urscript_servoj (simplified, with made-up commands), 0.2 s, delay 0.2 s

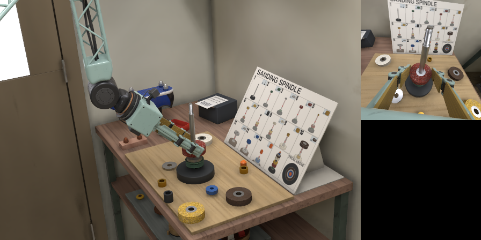R joints -30 55 121 -139 44 -4, 830 283 125, 73 -11 -67, -15 -99 -1, 74. Torso joints 230. Camera 225 -1036 858, 36 84 -41, 90 -43 -8
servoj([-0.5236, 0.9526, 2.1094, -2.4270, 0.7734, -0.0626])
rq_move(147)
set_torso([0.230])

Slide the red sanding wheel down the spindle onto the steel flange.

servoj([-0.5209, 0.9753, 2.0938, -2.4273, 0.7603, -0.0653])
rq_move(125)
